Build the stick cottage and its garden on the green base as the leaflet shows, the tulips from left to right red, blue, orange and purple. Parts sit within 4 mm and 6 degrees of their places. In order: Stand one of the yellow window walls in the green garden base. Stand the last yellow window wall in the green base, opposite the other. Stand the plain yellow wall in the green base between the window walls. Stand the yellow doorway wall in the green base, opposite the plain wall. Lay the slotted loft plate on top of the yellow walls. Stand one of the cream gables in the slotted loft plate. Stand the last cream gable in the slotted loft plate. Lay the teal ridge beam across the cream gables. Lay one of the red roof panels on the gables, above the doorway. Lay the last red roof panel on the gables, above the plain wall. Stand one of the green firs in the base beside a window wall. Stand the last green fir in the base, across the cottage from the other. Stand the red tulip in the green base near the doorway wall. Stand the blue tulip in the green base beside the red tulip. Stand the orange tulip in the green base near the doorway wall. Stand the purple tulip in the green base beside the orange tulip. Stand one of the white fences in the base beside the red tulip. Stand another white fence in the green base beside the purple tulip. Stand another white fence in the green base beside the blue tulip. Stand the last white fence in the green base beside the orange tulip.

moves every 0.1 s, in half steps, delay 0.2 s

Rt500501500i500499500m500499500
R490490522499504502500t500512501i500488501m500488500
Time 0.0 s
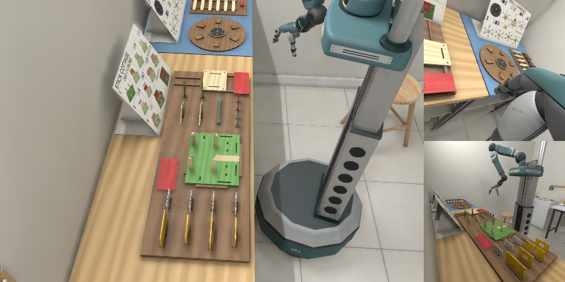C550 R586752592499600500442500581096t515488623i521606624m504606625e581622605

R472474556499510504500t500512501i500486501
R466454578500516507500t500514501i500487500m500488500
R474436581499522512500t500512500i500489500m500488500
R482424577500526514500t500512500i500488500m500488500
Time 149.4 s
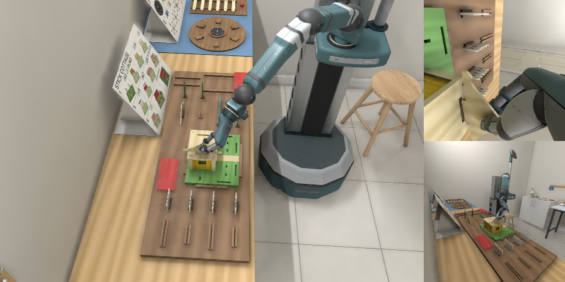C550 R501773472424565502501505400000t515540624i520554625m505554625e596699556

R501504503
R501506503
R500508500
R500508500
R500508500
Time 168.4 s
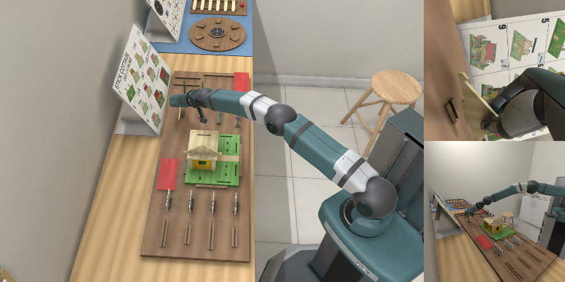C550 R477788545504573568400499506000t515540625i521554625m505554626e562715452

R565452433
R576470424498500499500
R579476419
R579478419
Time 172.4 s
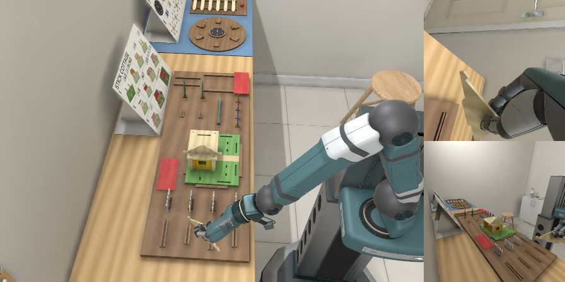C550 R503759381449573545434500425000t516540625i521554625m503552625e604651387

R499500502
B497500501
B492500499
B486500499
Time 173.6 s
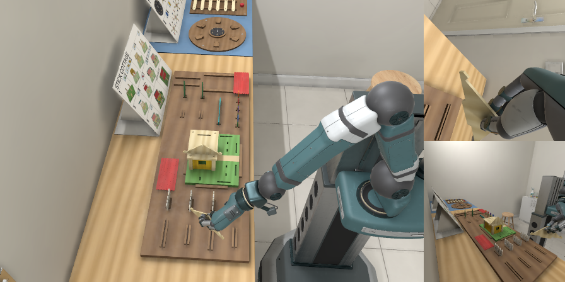C550 R506759392447573543438500422000t515539625i521554625m503552625e606651405

B444500500
B440500500
B437500500
B435500500
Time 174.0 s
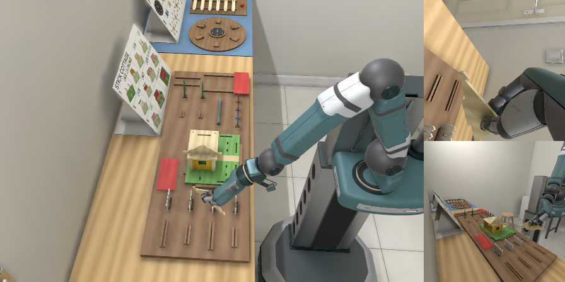C550 R507759414447573543438500422000t515539625i521554625m503552625e608651426

R500500500500500500500 B432500500
B429500500
B426500500
B425500500
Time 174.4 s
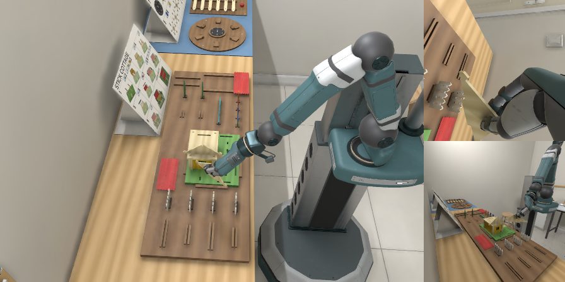C550 R509759442447573543438500422000t515539625i521554625m503552625e609651453

B424500500
B423500500
B421500500
B421500500
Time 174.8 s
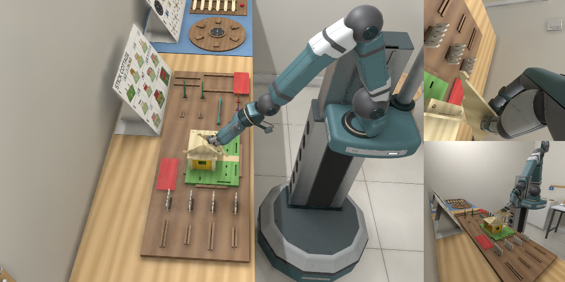C550 R511759473447573543438500422000t515539625i521554625m503552625e611651484

B422500500
B422500500
B423500500
B424500500
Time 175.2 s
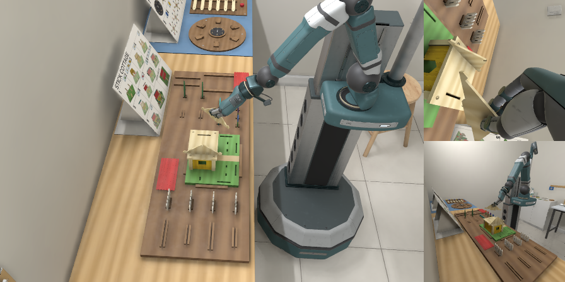C550 R513759506447573542438500422000t515539625i521554625m503552625e613651517

B426500500
B427500500
B429500500
B432500500
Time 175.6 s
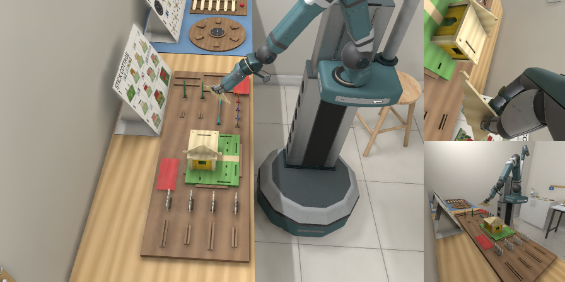C550 R515759537447573543438500422000t515539625i521554625m503552625e615651548

B434500500
B438500500
B441500500
B445500500
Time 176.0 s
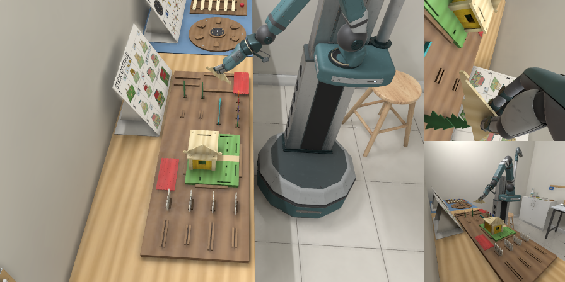C550 R517759566447573543438500422000t515539625i521554625m503552625e617651577

B449500500
B454500500
B458500500
B462500500
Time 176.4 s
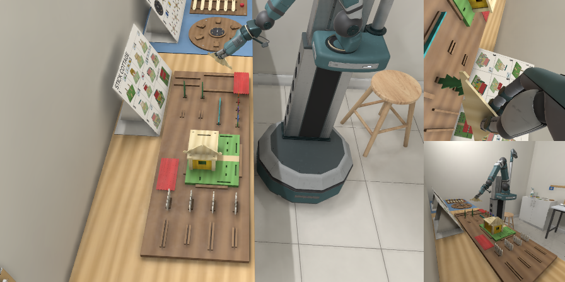C550 R518759589447573542438500422000t515539625i521554625m503552625e618651600

B466500500
B472500500
B477500500
B482500500
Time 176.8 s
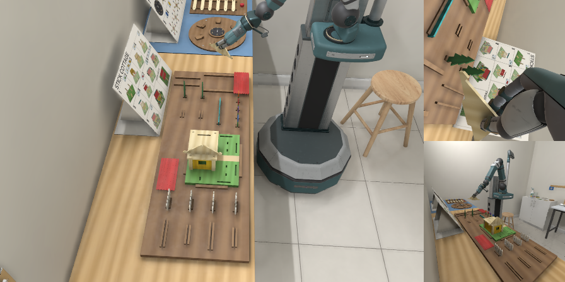C550 R519759605447573542438500422000t515539625i521554625m503552625e619651617

B488500500
B493500500
hold
hold
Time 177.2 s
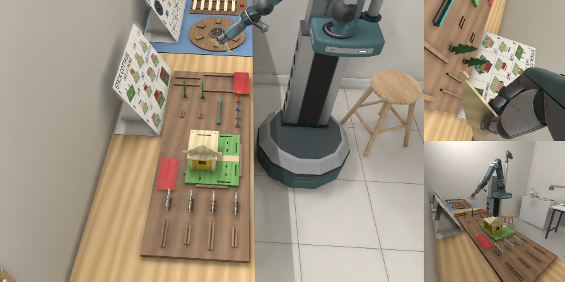C550 R520759613447573542438500422000t515539625i521554625m503552625e620651624

hold
hold
R496500495
R487500484500496500500
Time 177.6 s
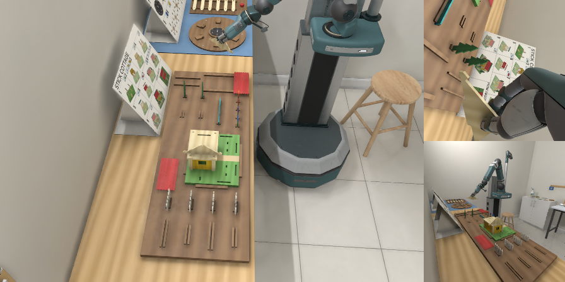C550 R520759614447573542438500422000t515539625i521554625m503552625e620651625

R471500464503492499500
R454500440503488499500
R440500414504484498500
R433502389504478498500
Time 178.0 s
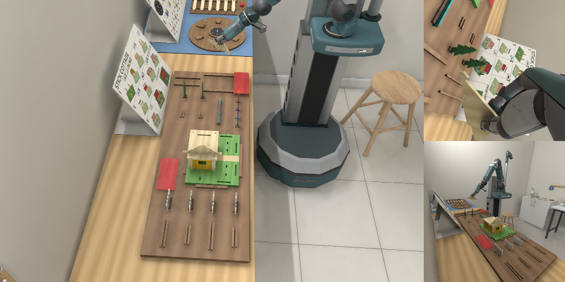C550 R517759610446573542440501420000t515539625i521554625m503552625e618652624

R431504364506474499500
R435508340506472499500
R444512322506470499500
R459514308504468501500
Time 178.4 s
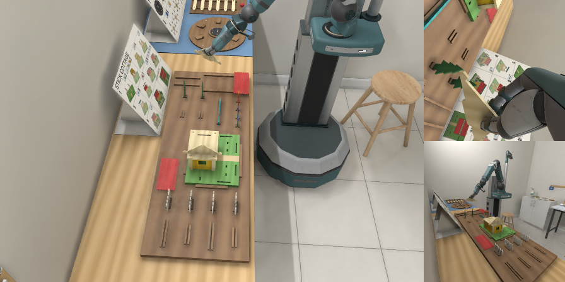C550 R503759589441573536452505412000t515539625i521554625m503552625e607658616

R475518299504468501500
R493520297504468501500
R510522304506468502500
R524522318506470502500
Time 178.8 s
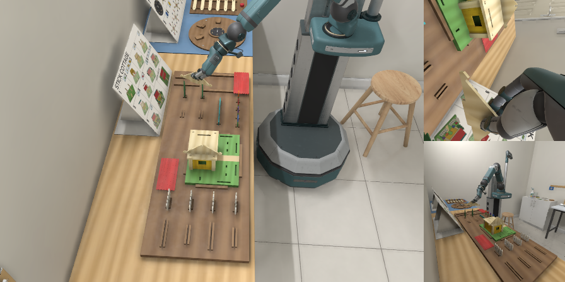C550 R493762552436572526472509405000t515539625i521554625m503552625e597671601

R536522336503474502500
R541520358503476502500
R543518384502480501500
R537514414502486501500
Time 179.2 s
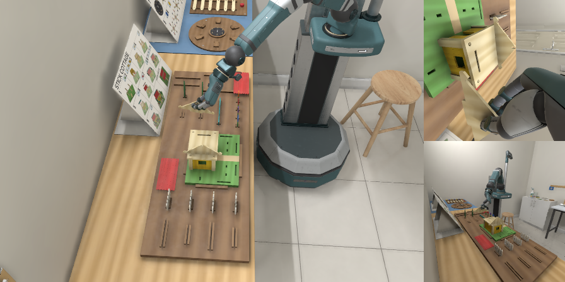C550 R494766519432571517490513401000t515539625i521554625m503552625e594686585

R527508443502490501500
R515502471
hold
R502500497
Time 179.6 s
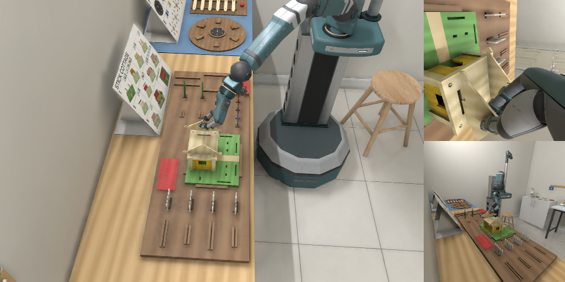C550 R502770496430570509503516401000t515539625i521554625m503552625e595694577

hold
hold
hold
hold
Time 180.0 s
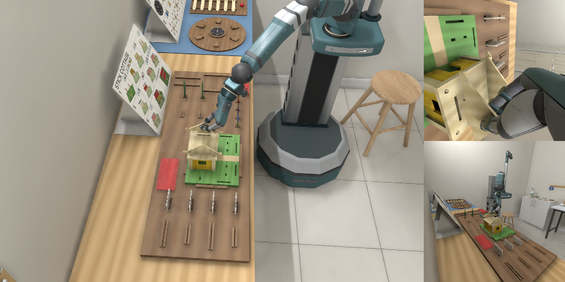C550 R503770495429570508503515401000t515539625i521554625m503552625e595695576

R503500499500500500500
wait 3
R500504500
R500508500
R500512500
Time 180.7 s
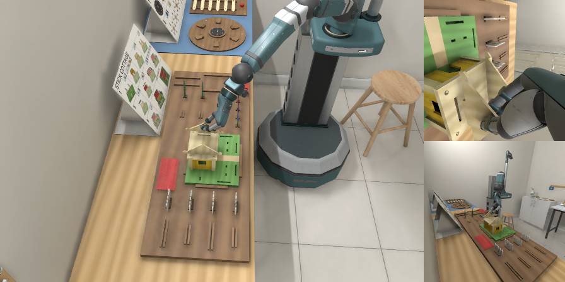C550 R503770495429570508504515401000t515539625i521554625m503552625e595695576

R500510500
R502506501
hold
R500500500
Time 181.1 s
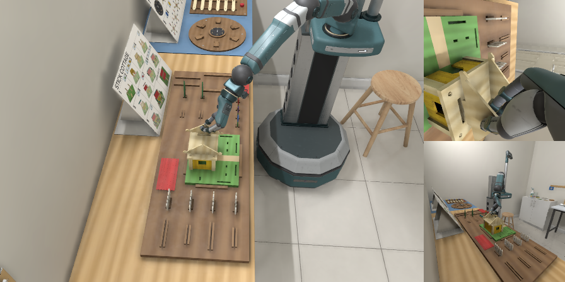C550 R503772495429570508504515401000t515539625i521554625m503552625e595696576

hold
hold
R499502502
R499506502
R499510502
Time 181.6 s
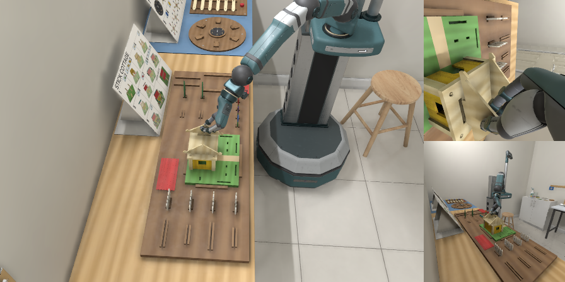C550 R503772495429570508504515401000t515539625i521554625m503552625e595696576

R500512500
R500510500
R500508500
hold
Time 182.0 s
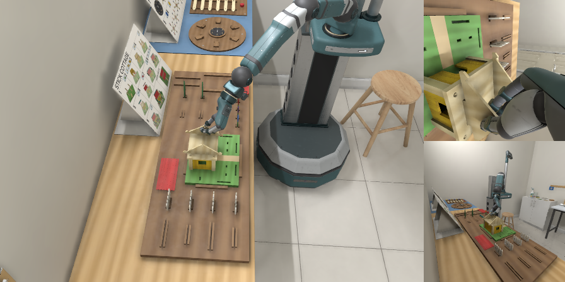C550 R503774495429570508503515401000t515539625i521554625m503552625e595697575

hold
hold
R499502504494500508500
R497506508487500515500
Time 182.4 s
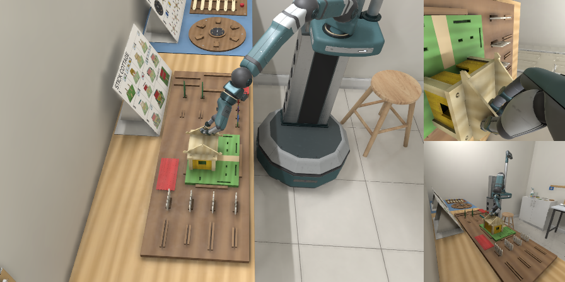C550 R503775495429570508503515401000t515539625i521554625m503552625e594697575

R498504506489500512500
R499502504
hold
hold
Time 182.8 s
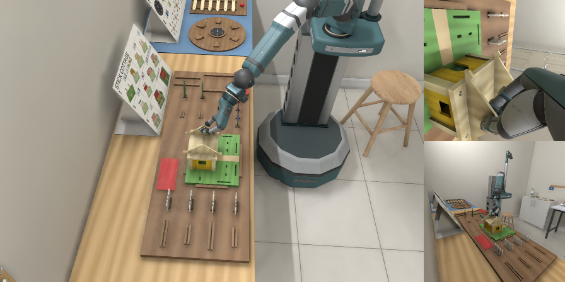C550 R502776496425566504503510401000t515539625i521554625m503552625e595695576

hold
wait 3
R498502499
hold
hold
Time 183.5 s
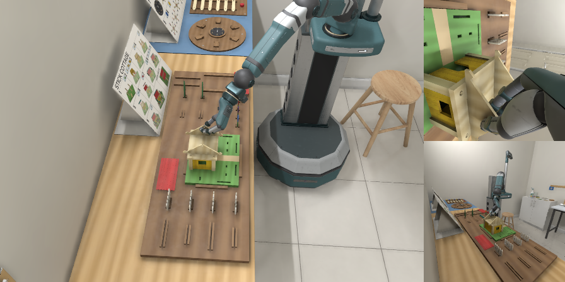C550 R502776496425566504503510401000t515539625i521554625m503552625e595695576

R499502502
Rt499506498i500496498m501497498
Rt501500500i500499500m500499500
Rt500498500i500502500m500502500
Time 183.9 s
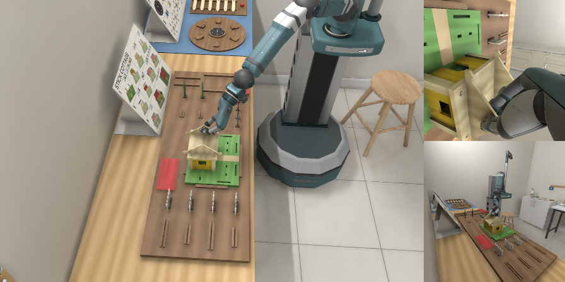C550 R502776496425566504503510401000t515539625i521554625m503552625e595695576

Rt500496500i500504500m499504500
Rt500492499i500509500m500510500
Ri500508500
Rt500496500i500503500m501505500
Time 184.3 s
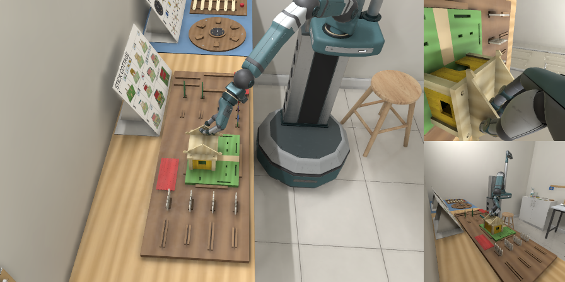C550 R502776496425566504503510401006t515536625i521557625m503555625e595695576

hold
R500486500t500501500
R501466498
R502446501
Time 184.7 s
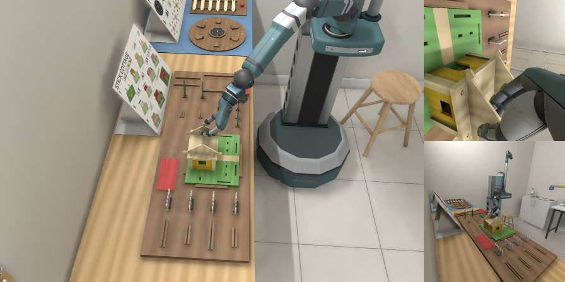C550 R502776496425566504503510401017t515530625i521563625m504562625e595695576

R499436504498502499500
R495444528496508495500
R490472568493518488500
R487492598491524484500
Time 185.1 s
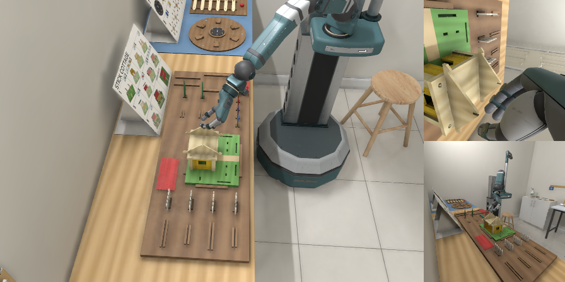C550 R502766496425566504502509400016t515531624i521562625m504562625e597690578

R486498606490528483500
R485498604490528483500
R484498605490530483500
R483498607490530483500
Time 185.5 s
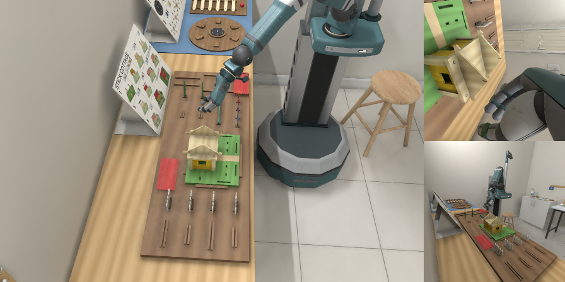C550 R500763513432573511487503401016t515531624i521562625m504562625e597680586

R484498610490530483500
R485498608491530484500
R483498607490532486500
R483498607487532487500
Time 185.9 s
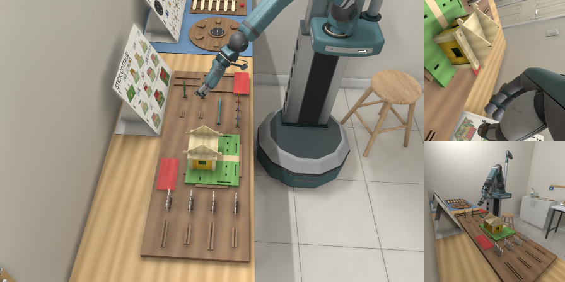C550 R498763538446582519464498407016t515531624i521562625m504562625e598673595

R484498605487532487500
R485498604489532488500
R484498602489532488500
R488500581492526490500
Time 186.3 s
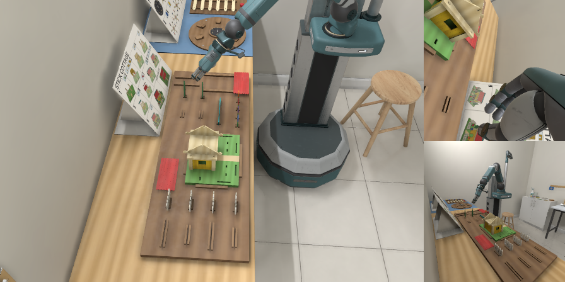C550 R496763559459588522443495418016t515531624i521562625m504562625e598669604

R492500543496514495500
hold
hold
hold
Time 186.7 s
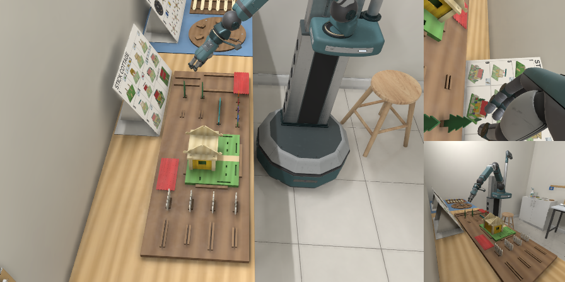C550 R494763572468592523432494427016t515531624i521562625m504562625e597667610

hold
hold
B505500500
B515500500
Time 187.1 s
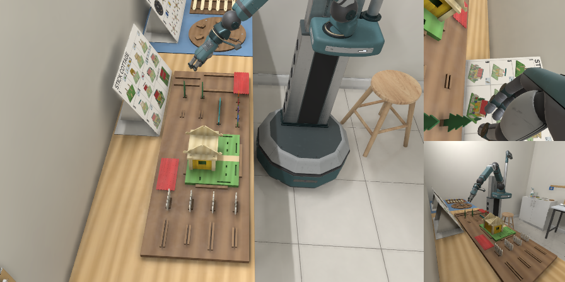C550 R494763573468592523432494427016t515531624i521562625m504562625e597667610

B527500500
B537500500
B547500499
B555500499
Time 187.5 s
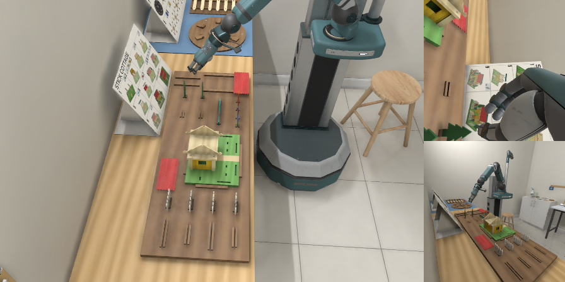C550 R493763565467592523432494427016t515531624i521562625m504562625e597667604

B561500499
B566500499
B569500499
B570500499
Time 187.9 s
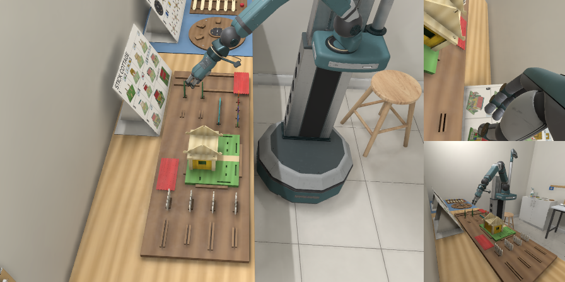C550 R492763542467592523432494427016t515531624i521562625m504562625e596667583

R500500500 B569500499
B566500498
B561500498
B555500499
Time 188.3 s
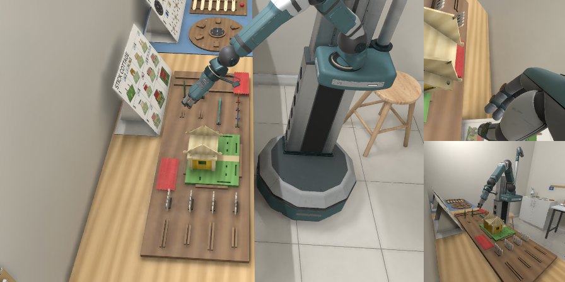C550 R490763514468592523431494428016t515531624i521562625m504562625e594667554

B547500499
B538500500
B527500500
B516500500
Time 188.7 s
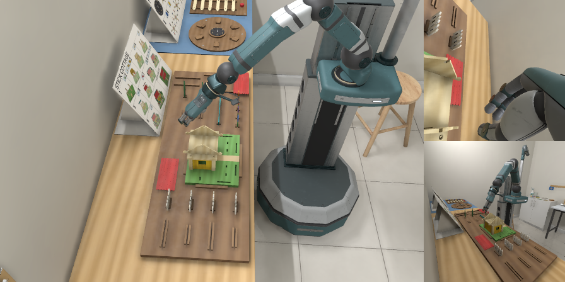C550 R488763494468592524431494428016t515531624i521562625m504562625e592667531

hold
hold
hold
hold
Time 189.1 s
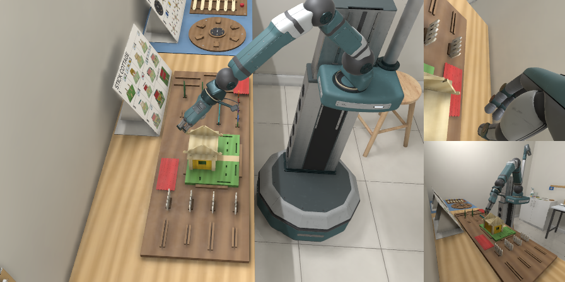C550 R487763487468592524431494428016t515531624i521562625m504562625e591667523

R500500500
R502508516498504499500
R507532558492518494500
R521564618483540486500
